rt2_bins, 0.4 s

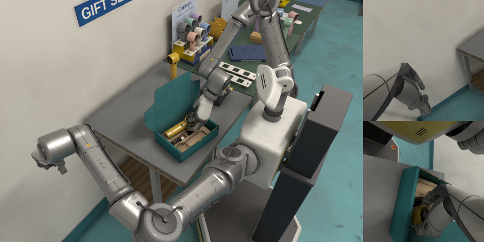R 372 47 55, 66 4 -75, -47 80 -37, 46, tips 14 21 134, 25 82 135, 7 84 135, -11 45 65. L 561 588 172, 0 0 -100, -100 0 0, 6, tips 17 -35 123, 18 -67 124, 7 -47 80, -11 -44 71. Base. Camera -93 815 963, 39 -58 -71, -83 -56 0

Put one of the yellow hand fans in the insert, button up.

0 128 128 137 128 128 128 181 128 133 126 128 122 127 128 124 127 128 129 126 128 128 128 128 128 128 240 128 128 128 128 128 128 128 128 128 128 128 128 128 128 128
